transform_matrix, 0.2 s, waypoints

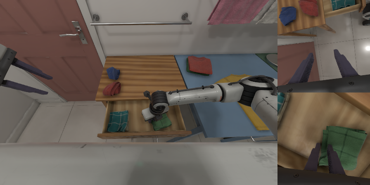R 323 -82 743, 0 0 -100, 39 -92 0, 22. L 392 403 1012, 26 -17 -95, -97 -3 -26, 60. Base. Head 0 56. Camera 141 0 1324, 56 0 -83, 0 -100 0
right matrix: 0.923 0.386 0.003 0.323 0.385 -0.923 0.005 -0.082 0.005 -0.003 -1.000 0.743; gripper: 0.022
left matrix: -0.019 -0.966 0.259 0.392 -0.986 -0.025 -0.166 0.403 0.167 -0.258 -0.951 1.012; gripper: 0.060
base: 0.000 0.000 0.000
head: 0.000 0.979

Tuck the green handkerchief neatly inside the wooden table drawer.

right matrix: 0.922 0.385 -0.038 0.333 0.387 -0.917 0.100 -0.062 0.004 -0.107 -0.994 0.753
left matrix: -0.018 -0.966 0.257 0.392 -0.986 -0.026 -0.167 0.403 0.168 -0.256 -0.952 1.012
head: 0.000 0.976
